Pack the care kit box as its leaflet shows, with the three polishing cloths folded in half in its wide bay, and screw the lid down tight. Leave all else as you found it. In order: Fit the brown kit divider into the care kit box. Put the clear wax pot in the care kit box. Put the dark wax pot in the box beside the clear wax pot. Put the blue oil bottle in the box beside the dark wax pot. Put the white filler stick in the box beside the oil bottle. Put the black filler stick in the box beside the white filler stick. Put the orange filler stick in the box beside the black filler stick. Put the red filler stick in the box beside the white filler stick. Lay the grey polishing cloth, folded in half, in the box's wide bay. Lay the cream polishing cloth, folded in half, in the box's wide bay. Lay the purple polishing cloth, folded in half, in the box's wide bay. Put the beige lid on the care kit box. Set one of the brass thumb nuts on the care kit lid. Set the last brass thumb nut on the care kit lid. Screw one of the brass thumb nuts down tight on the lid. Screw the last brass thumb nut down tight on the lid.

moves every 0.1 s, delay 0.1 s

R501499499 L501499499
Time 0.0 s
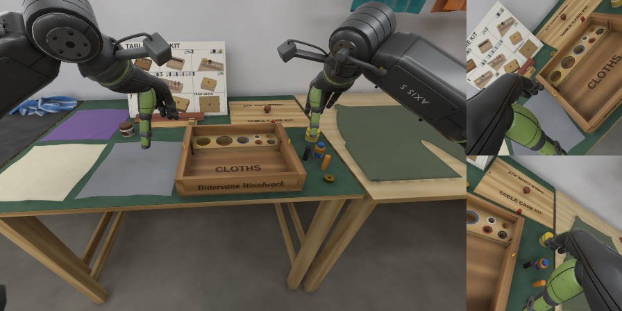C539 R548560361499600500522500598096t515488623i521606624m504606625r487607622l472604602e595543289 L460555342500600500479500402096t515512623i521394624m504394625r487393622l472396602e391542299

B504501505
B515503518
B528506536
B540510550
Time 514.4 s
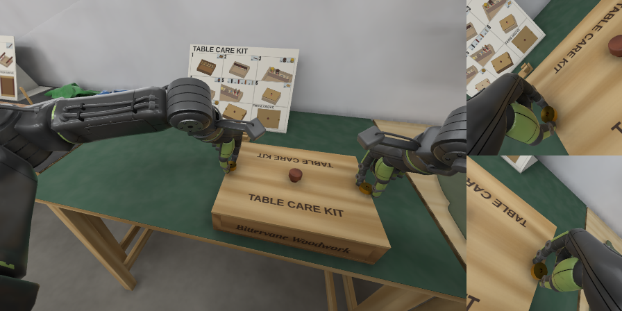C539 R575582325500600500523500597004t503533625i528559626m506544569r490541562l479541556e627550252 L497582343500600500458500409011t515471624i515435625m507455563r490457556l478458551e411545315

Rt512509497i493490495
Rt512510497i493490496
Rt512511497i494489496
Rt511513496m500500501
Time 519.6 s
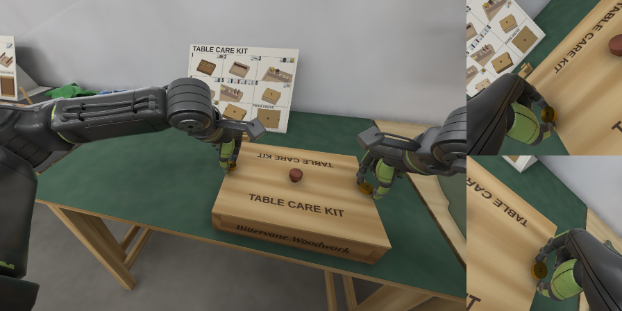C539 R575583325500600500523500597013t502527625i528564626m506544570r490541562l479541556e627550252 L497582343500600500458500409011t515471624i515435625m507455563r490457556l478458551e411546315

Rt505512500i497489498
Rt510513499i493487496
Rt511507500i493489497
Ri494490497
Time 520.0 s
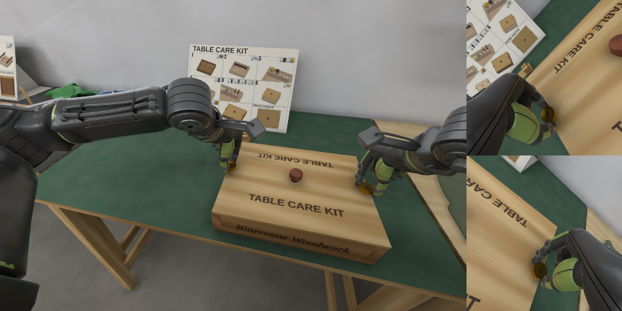C539 R575583325500600500523500597002t501535625i530558626m506544570r490541562l479541556e627550252 L497582343500600500458500409011t515471624i515435625m507455563r490457556l478458551e411545315

Rt511507499i493490496
Rt512507498i493490496
Rt513508498i492490496
Rt514509497i493490495
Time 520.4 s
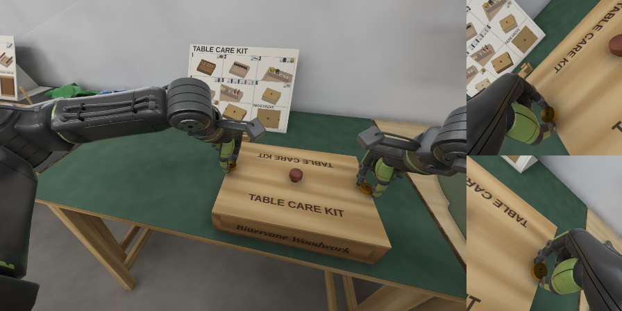C539 R574583325500600500523500597005t503532625i525560626m506544570r490541562l479541556e627550252 L497582343500600500458500409011t515471624i515435625m507455563r490457556l478458551e411546315

Rt514510497i493489495
Rt514511497i495489496
hold
Rt509498500i498501500
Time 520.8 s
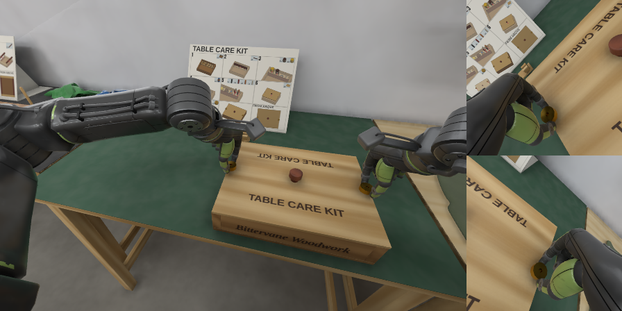C539 R575583325500600500523500597009t508530624i517563626m506544570r490541562l479541556e627550252 L497582343500600500458500409011t515471624i515435625m507455563r490457556l478458551e411545315

Rt508495500i498504500
Rt508494500i499505500
Rt500497500i502504500
Rt491500500i509501500
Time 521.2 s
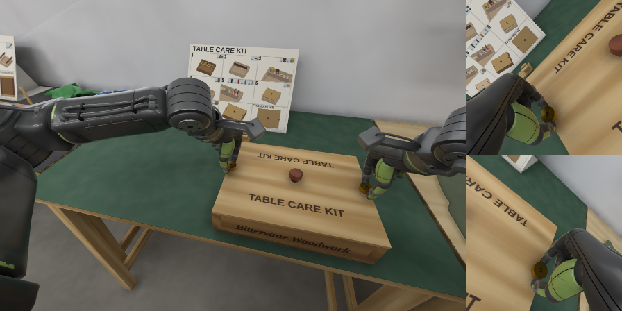C539 R575583325500600500523500597016t516524624i515566626m506544570r490541562l479541556e627550252 L497582343500600500458500409011t515471624i515435625m507455563r490457556l478458551e411545315

Rt485505500i514496500
Rt484508500i514493500
Rt492509500i508492499
Rt501511500i499490499
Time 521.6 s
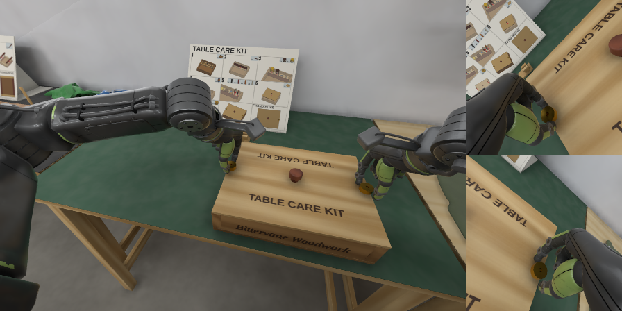C539 R575583325500600500523500597010t499528625i530563626m506544570r490541562l479541556e627550252 L497582343500600500458500409011t515471624i515435625m507455563r490457556l478458551e411546315

Rt509513499i494487497
Rt510512499i492487497
Rt511506500i494490497
Rt511506499i494491496
Rt512506499i494491496
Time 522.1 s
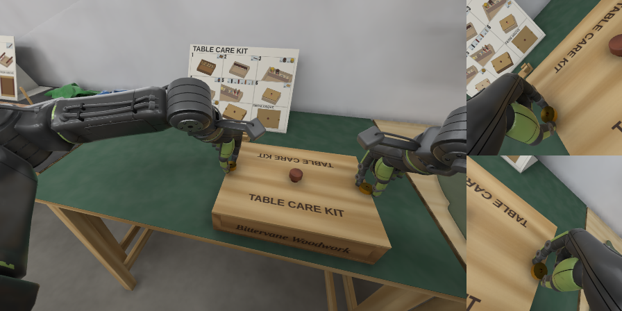C539 R574583325500600500523500597001t501535625i528558626m506544570r490541562l479541556e627550252 L497582343500600500458500409011t515471624i515435625m507455563r490457556l478458551e411545315

Rt513507498i493491496
Rt514507498i492491496
Rt515508498i492490496
Rt515509498i493489496
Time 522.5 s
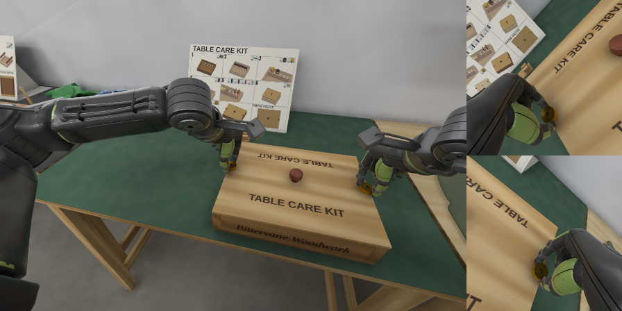C539 R574583325500600500522500597005t503533624i524561626m506544570r490541562l479541556e627550252 L497582343500600500458500409011t515471624i515435625m507455563r490457556l478458551e411545315

Rt516510497
Ri499488496
Rt509505499i500493498
Rt508497501i499501500
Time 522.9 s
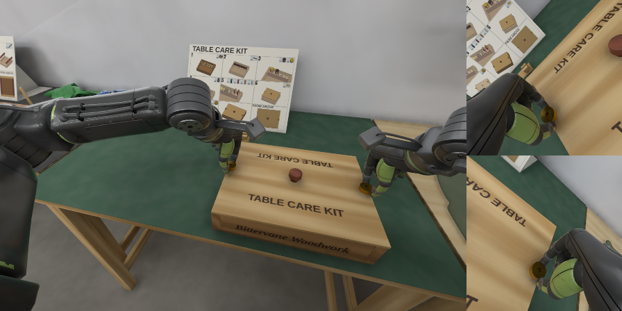C539 R575583325500600500523500597007t508531624i516562625m506544570r490541562l479541556e626551252 L497582343500600500458500409011t515471624i515435625m507455563r490457556l478458551e411545315

Rt509492501i499507500
Rt508493501i499506500
Rt504496500
Rt500499500
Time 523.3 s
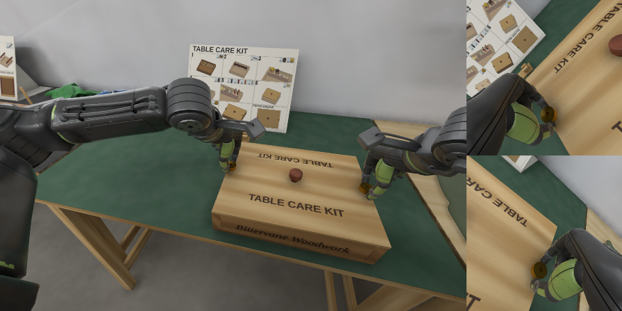C539 R574583325500600500523500597017t516524625i515567625m506544570r490541562l479541556e627550252 L497582343500600500458500409011t515471624i515435625m507455563r490457556l478458551e411545315

Rt498500500i500501500
Rt500501500i500501500
Rt500501500m500500502r500500502l500500501
Rt500501499i500502500m500499504l500500502
Rr500500502
Rt500498500i500504500m500500502r500500502l500500502
Ri500502500m500500501l500499501
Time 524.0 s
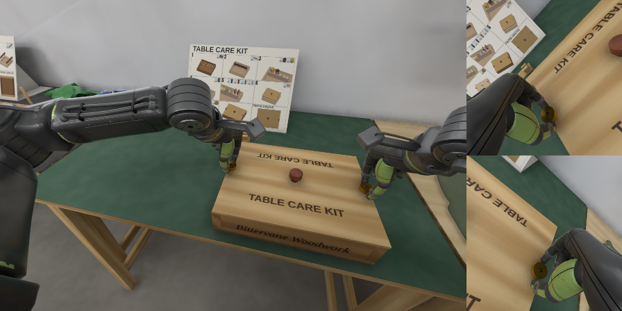C539 R575583325500600500523500597017t515524624i515569625m506543573r490541564l479541558e627550252 L497582343500600500458500409011t515471624i515435625m507455563r490457556l478458551e411546315

R499500499t500498500r500499501
Rr500499501l500499501
hold
R500501499
hold
R499499499 L499499499
hold
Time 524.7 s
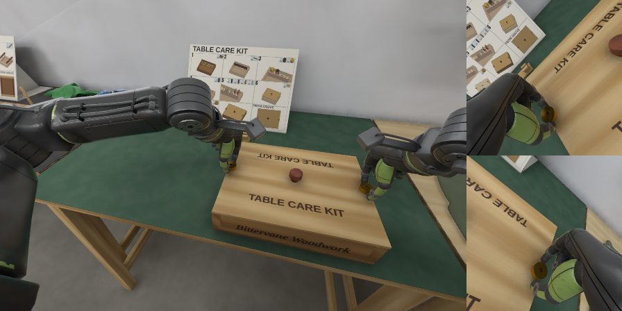C539 R575583325500600500523500597020t515522624i515571625m506543574r490540566l478539559e627551252 L497582343500600500458500409011t515471624i515435625m507455563r490457556l478458551e411546315

Ri499500500
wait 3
R500499499t500504500i500495500
hold
Ri500495500
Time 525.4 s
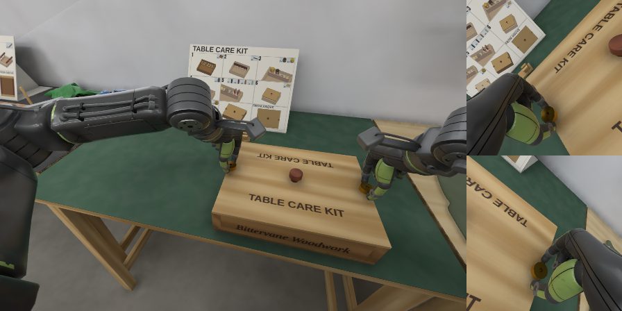C539 R575583325500600500523500597018t515524624i515570626m506543574r490540566l478539559e627550252 L497582343500600500458500409011t515471624i515435625m507455563r490457556l478458551e411545315

Rt499504500i500494500
Ri500494500
Rt500499500i501494500
Rt500501500i500497500
